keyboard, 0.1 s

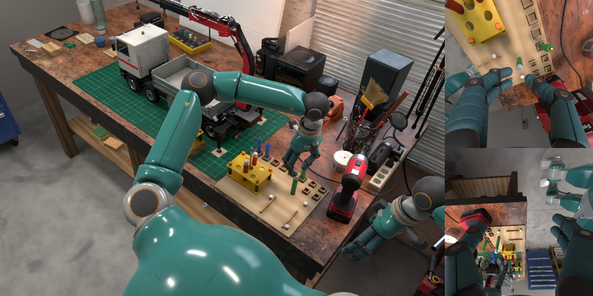R 341 746 479, -25 94 22, -67 0 -74, 110, tips 0 -64 146, 12 63 147, -12 63 147. L 232 776 735, -2 100 3, 93 1 37, 20, tips 0 19 145, 12 -18 147, -12 -18 147. Base. Camera 1735, 0 69 73, 100 0 0

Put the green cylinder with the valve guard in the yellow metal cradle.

L> f4 w2
